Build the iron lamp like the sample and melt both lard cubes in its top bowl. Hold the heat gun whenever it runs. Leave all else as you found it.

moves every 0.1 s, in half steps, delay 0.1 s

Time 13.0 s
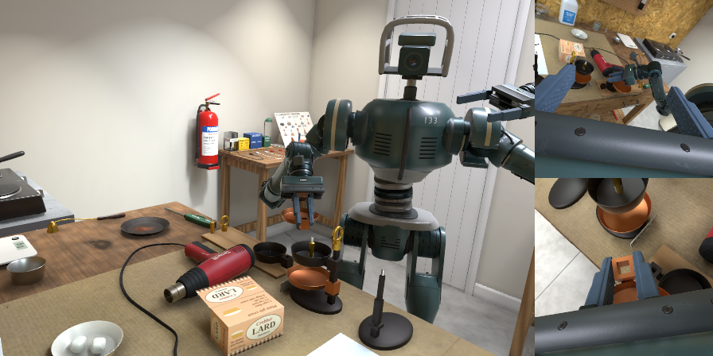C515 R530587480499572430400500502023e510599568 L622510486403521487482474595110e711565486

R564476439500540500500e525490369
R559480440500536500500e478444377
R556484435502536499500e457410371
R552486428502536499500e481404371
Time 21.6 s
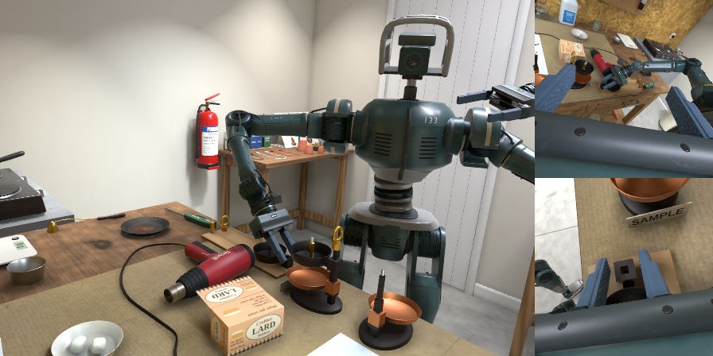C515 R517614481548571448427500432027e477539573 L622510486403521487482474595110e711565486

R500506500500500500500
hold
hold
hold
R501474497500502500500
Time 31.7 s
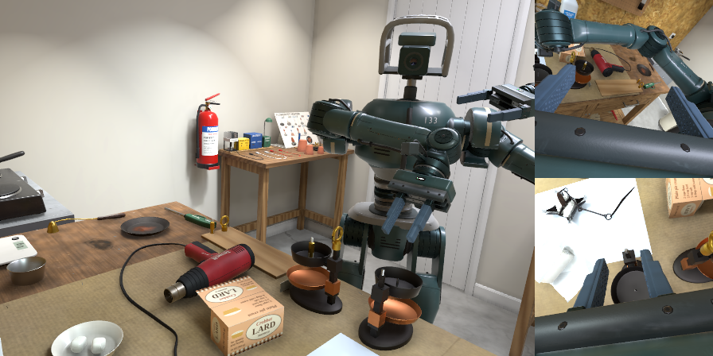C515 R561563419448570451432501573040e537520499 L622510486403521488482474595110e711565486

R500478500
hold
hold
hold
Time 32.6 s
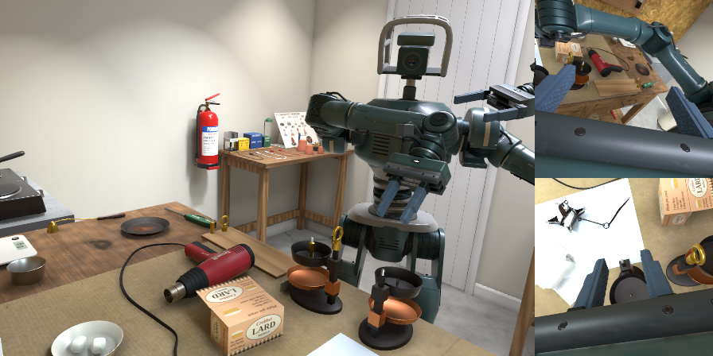C515 R553559422446570454435500576040e531519504 L617510486402520492486474596110e704565481

B500483446
B499480439
B499478432
B499476426
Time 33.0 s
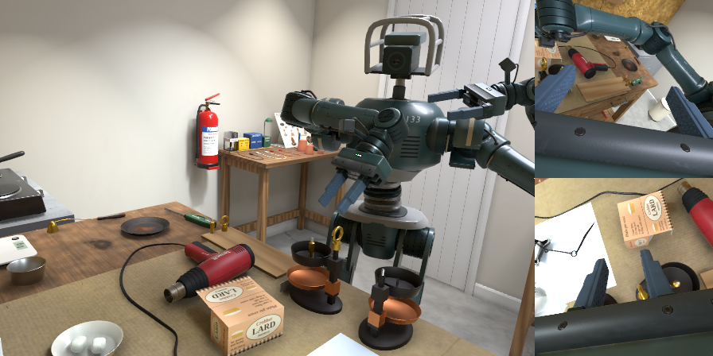C515 R522559436439570463449500586040e513519523 L595510489402521508502474596110e679565469

B499475423
B498474421
B498474421
B499475422
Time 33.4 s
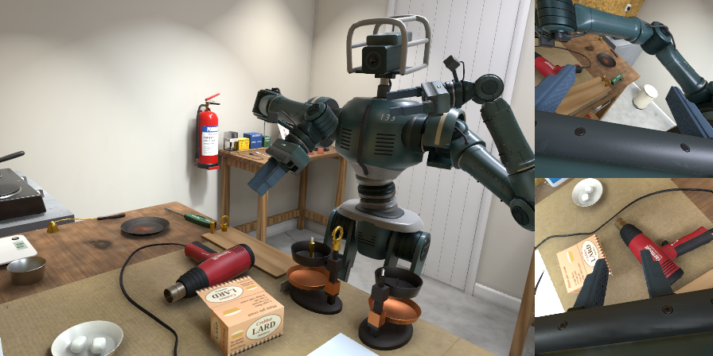C515 R483559465432570478470500595040e494519552 L567510499407521530525474593110e643565461

B499476427
B499478432
B499480438
B499483445
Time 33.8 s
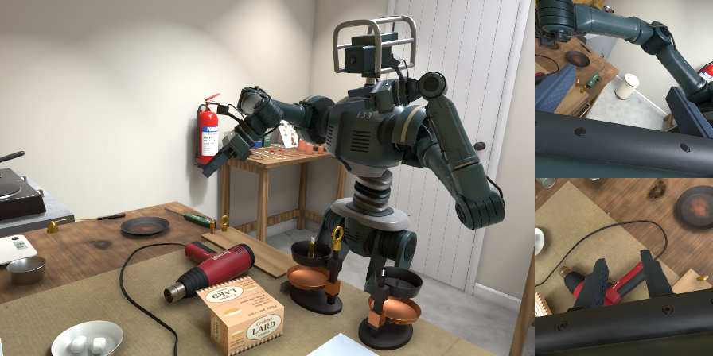C515 R454559499429570493491501600040e484519580 L544510515416521550544474586110e611565460

B500486455
B500489466
B500492477
B500496488
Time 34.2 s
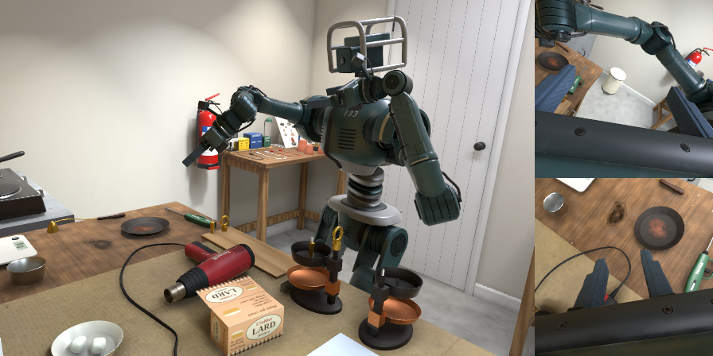C515 R441559521429570502504501600040e482519596 L532510526423521560555474580110e595565463

hold
hold
hold
hold
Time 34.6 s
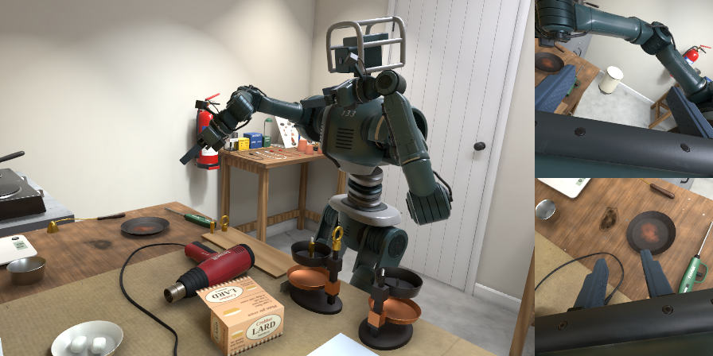C515 R441559523429570503505500600040e482519596 L531510526423521561555474579110e594565463

R498500504500500500505 L497504502499498498460
R488506522500502500500 L482526502498492489460
R475512546500506500500 L463552504498486478460
R458520576501508502500 L440580509497476464460
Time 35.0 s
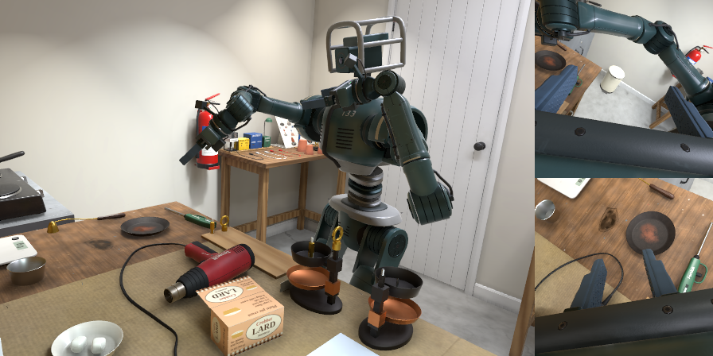C515 R439560526429570504506500600045e479519601 L529514527422525557551472581097e595563462

R448524594501510502500 L427602512498468454460e469468491
R442526604501512502500 L424612510495466451460e434478501
R441526605501512502500 L424612510495466451460
R442526607501512502500 L424612510495464451463
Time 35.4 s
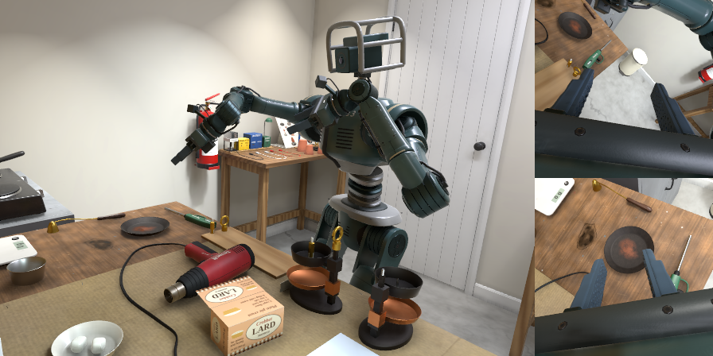C515 R428565547428569510514500599045e472521618 L513536529424552540521462590061e583558462

R442526607501512502500 L425614511494464449500
R441526605501510502500 L426612513494464449500
R442528607501510502500 L427612512494464449500
R443526606501512502500e498510569 L427610512495466451500
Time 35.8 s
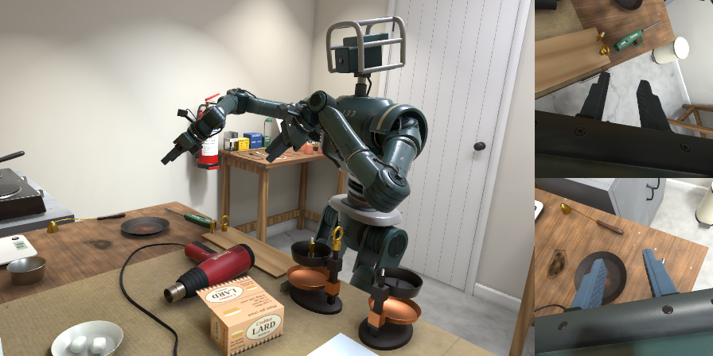C515 R415570570428568516521500598045e470524636 L497560532441578520482464592028e562559471

R442526607501512502500e503508569 L429612514496466448500
R442524604501512502500e505510561 L430610516496464448500
R444526603501512502500 L432606516495466451500e425498573
R448522594501510502500 L438596515496468455500e431486571
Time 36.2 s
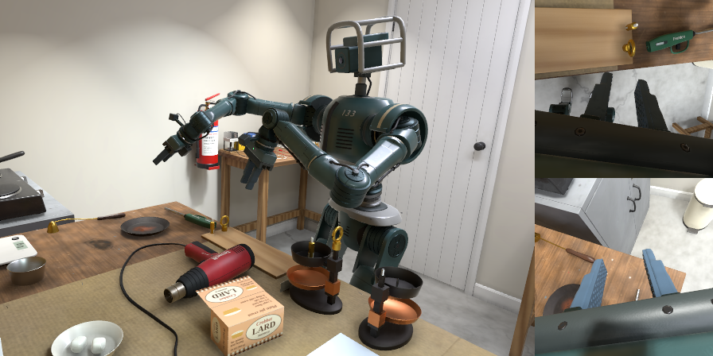C515 R403576593429567523530499595045e470526650 L481584534472596506448480583028e545561485

R456520581501508502500 L445584513496472460500e438486574
R467516561501508502500 L457564510497478469500
R478510540 L472542508499486479500
R490502518 L487520506
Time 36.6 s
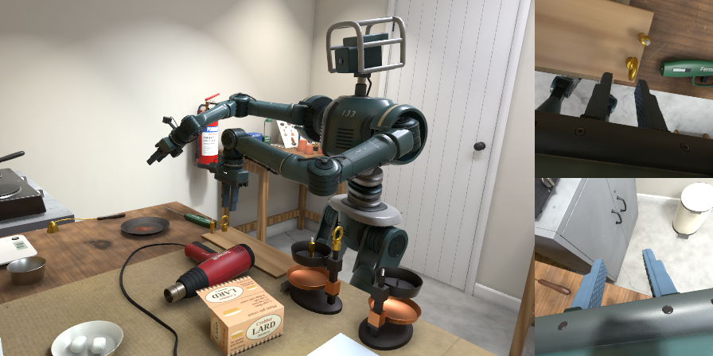C515 R394580609430566527536499593045e472529656 L471600537498600500431499572028e535559499

L495506503499498498500
hold
hold
hold
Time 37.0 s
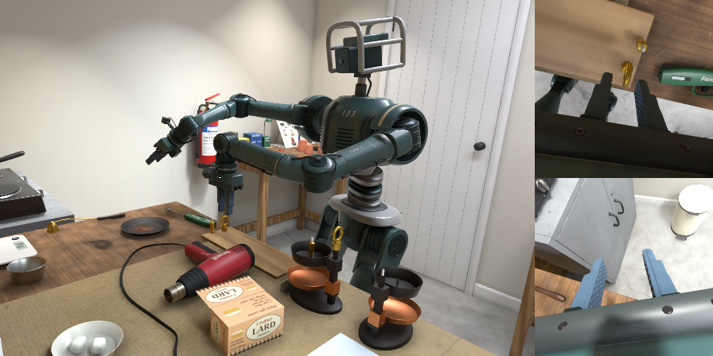C515 R393580610430566528536499593045e472529656 L470602537500600499430501571028e534559500

hold
hold
R501500497
hold
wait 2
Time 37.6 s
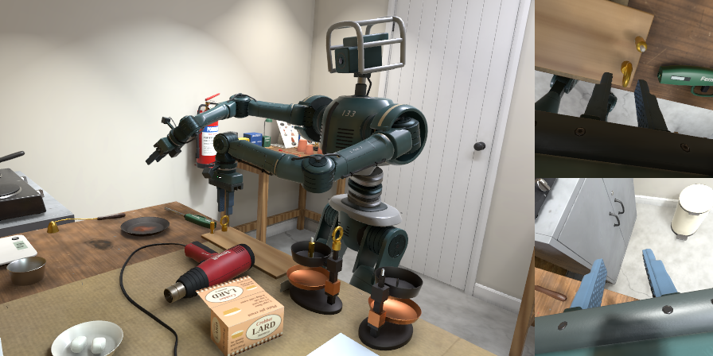C515 R393580610430566528536499593045e472529656 L470602537500600500430500571028e534559500

L499514503500500500492
L499528503
L499540506
L500544507503502501500
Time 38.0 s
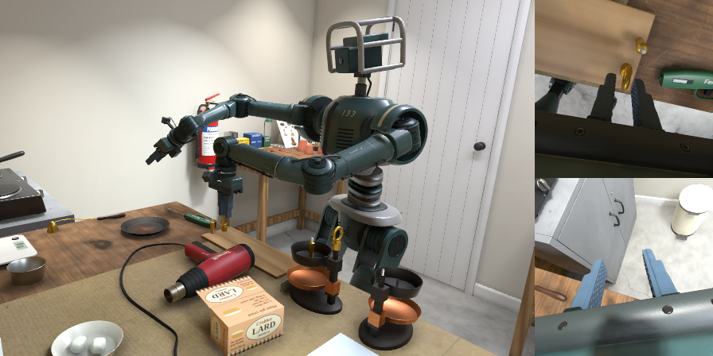C515 R393580610430566528536499593045e472529656 L469607538500600500429500571020e534561501

L500536507
L499526503500500500480
L498514501
hold
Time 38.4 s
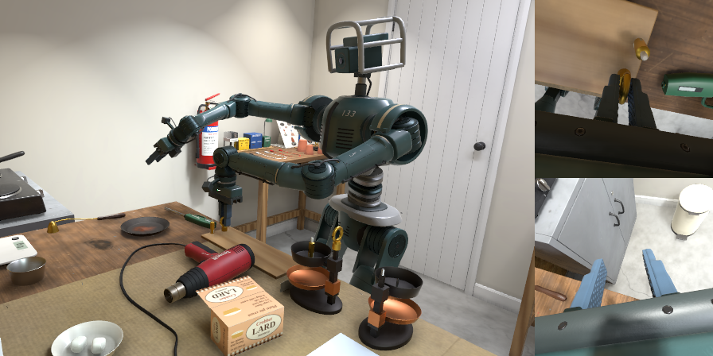C515 R393580610430566528536499593045e472529656 L469612539500600500430500571007e535563502

hold
hold
hold
L502476496
L506448491
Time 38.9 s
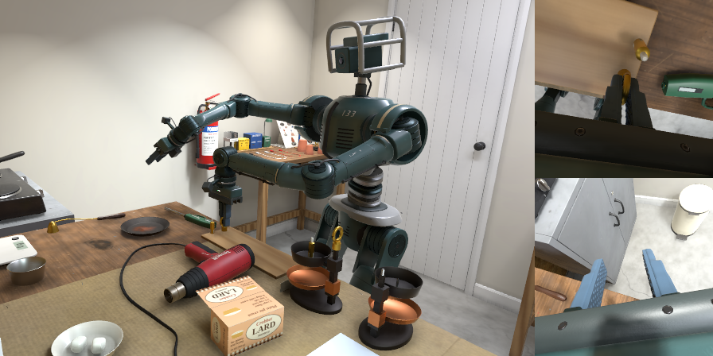C515 R393580610430566528536499593045e472529656 L469611538500600500430500571007e535563502

L512428481500496500500
L521426470500494500500
L531436455500492500500e520460445
L542450439500490500500e533450428
